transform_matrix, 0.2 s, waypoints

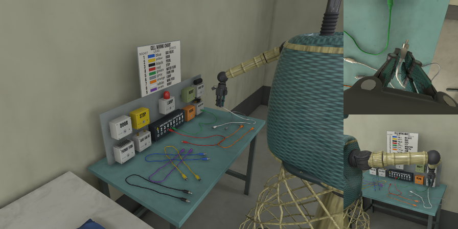R 723 -599 117, 5 0 -100, -20 -98 -1, 13. Base. Camera -25 971 775, 57 -71 -40, -79 -61 -3
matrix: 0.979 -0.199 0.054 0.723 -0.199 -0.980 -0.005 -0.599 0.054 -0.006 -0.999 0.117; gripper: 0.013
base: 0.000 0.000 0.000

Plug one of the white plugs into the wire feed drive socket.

matrix: 0.995 -0.087 0.042 0.737 -0.087 -0.996 -0.001 -0.585 0.042 -0.003 -0.999 0.175; gripper: 0.000
base: 0.000 0.000 -0.001
